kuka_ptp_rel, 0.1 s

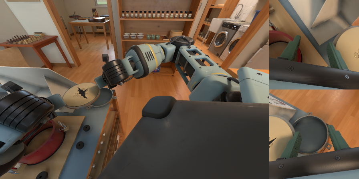R joints 129 60 -98 132 -137 86 90, 540 -284 143, 71 -20 -67, -26 -97 1, 60. L joints 106 9 -72 100 -150 92 66, 598 -45 141, 73 -13 -68, -19 -98 -2, 59. Torso joints 330. Base. Head -54 44. Camera 187 -66 455, 42 -59 -69, -81 -58 0

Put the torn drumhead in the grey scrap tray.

R: PTP_REL {A1 0.05, A2 -0.11, A3 0.03, A4 0.11, A5 0.03, A6 0.20, A7 0.10}
R: GRIP(62.4)
L: PTP_REL {A1 -0.02, A2 0.14, A3 0.04, A4 0.24, A5 0.01, A6 0.06, A7 0.05}
L: GRIP(61.6)
SET_base({forward 0.5, left -1.3, turn_left -0.62})
